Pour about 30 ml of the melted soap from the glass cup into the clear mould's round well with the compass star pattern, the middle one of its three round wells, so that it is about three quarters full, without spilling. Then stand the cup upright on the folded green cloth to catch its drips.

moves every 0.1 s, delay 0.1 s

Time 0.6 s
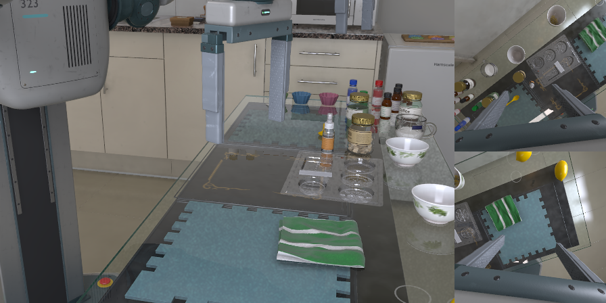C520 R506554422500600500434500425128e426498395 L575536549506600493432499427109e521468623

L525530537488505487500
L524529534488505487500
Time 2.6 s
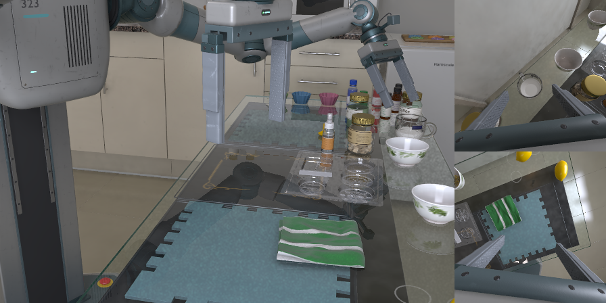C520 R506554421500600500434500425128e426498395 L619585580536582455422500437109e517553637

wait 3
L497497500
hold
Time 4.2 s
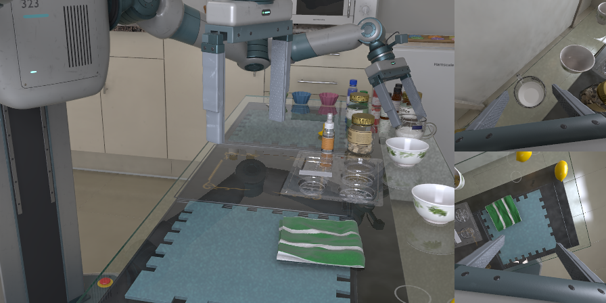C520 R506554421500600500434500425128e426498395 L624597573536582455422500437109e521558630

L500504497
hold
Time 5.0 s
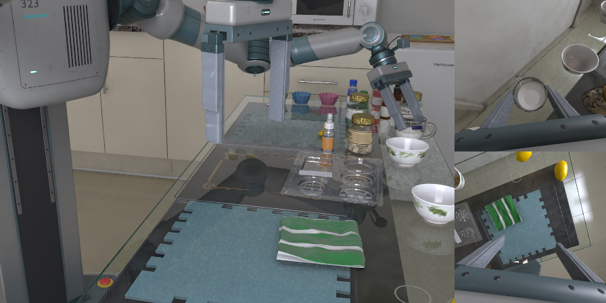C520 R506554421500600500434500425128e426498395 L625599572536582455422500437076e521559629

L499499500500500500490
L499499500500500500490
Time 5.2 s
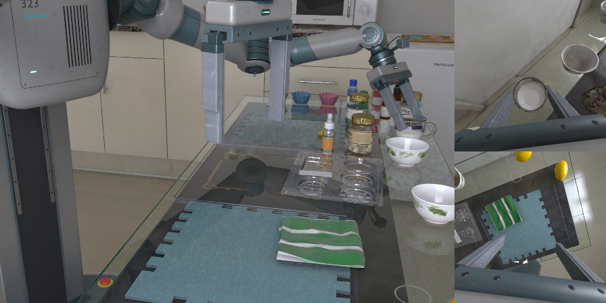C520 R506554421500600500434500425128e426498395 L625599572536582455422500437076e521559629

hold
hold
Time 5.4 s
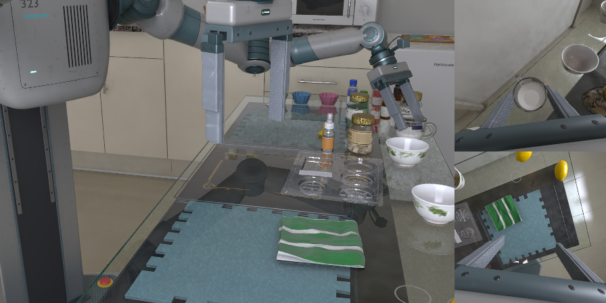C520 R506554421500600500434500425128e426498395 L625599572536582455422500437076e521559629

hold
hold
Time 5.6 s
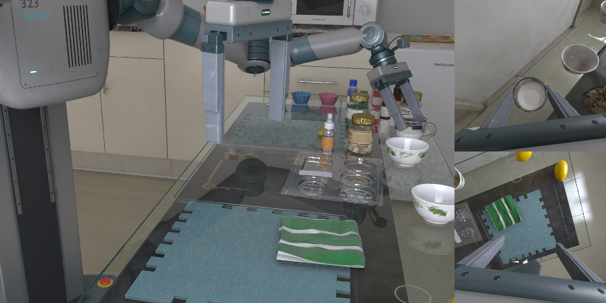C520 R506554421500600500434500425128e426498395 L625599572536582455422500437076e521559629

L498493500
L498487499
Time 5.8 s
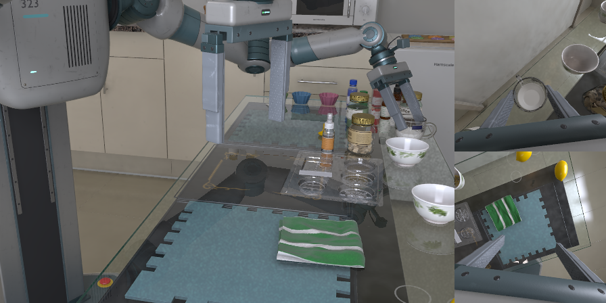C520 R506554421500600500434500425128e426498395 L625599572536582455422500437076e521559629

L498476498
L498466495
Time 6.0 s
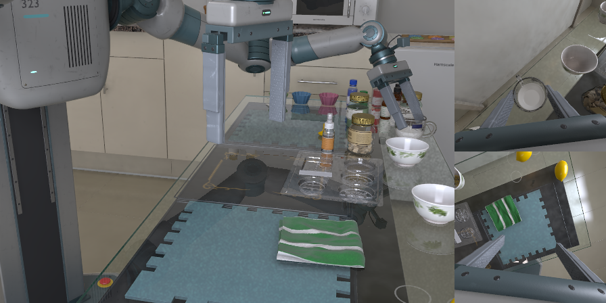C520 R506554422500600500434500425128e426498395 L625596572536582455422500437076e521558630

L495457489
L492452482
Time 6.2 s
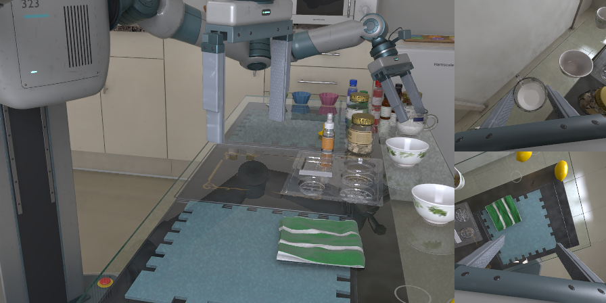C520 R506554421500600500434500425128e426498395 L624589571536582455422500437076e522555630

L486453470500499500500
L480458460500498500500
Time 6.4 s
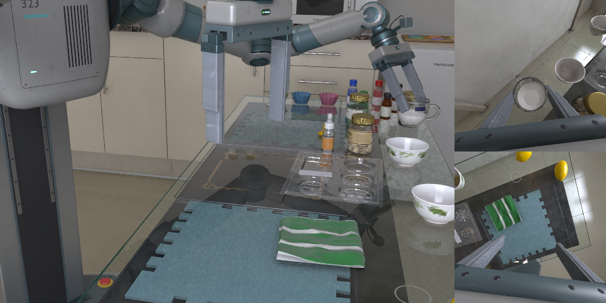C520 R506554421500600500434500425128e426498395 L622581566536582456422500437076e524552629

L474467452500497500500
L469474448499497499500
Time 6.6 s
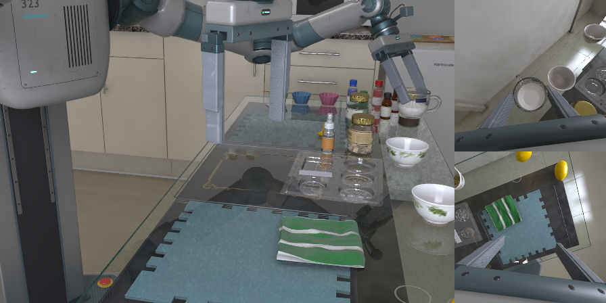C520 R506554421500600500434500425128e426498395 L620577561537582457423500436076e525552629

L466482446499497499500
L463487446499497500500
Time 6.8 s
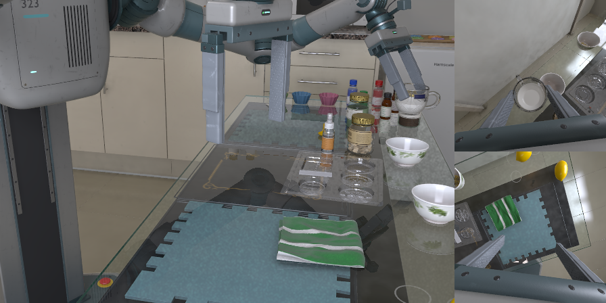C520 R506554421500600500434500425128e426498395 L613572549538582458425501434076e526552626

L461492447500497500500
L459495449502498501500
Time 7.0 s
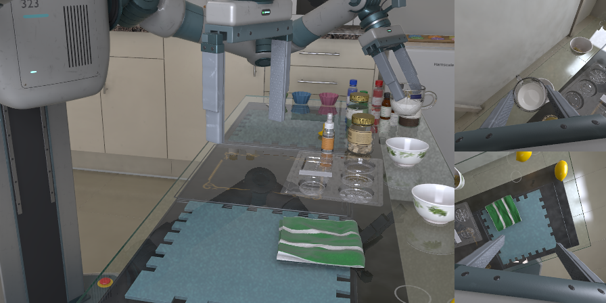C520 R506554422500600500434500425128e426498395 L608571542539582458426501433076e527553625

L457498451506498501500
L456500454511498502500
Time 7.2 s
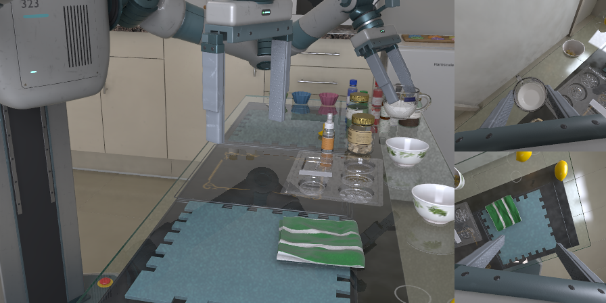C520 R506554421500600500434500425128e426498395 L599571532539584462428502431076e530555618

L457503458513498502500
L460504463514498502500e520503452
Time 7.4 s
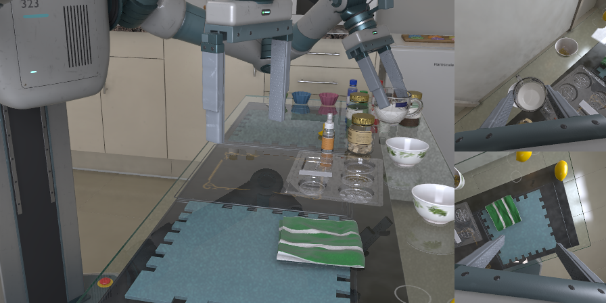C520 R506554421500600500434500425128e426498395 L592571524539587469429507430076e533556610

L464506470513498502500e518493462
L469506476512499502500e517483472
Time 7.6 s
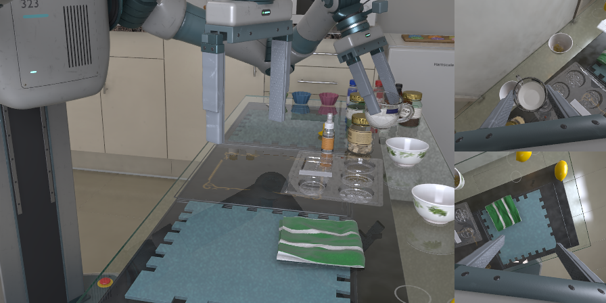C520 R506554421500600500434500425128e426498395 L585573518539589477430513430076e536556603

L475506483509500502500e513482482
L481505488506500501500e509485488
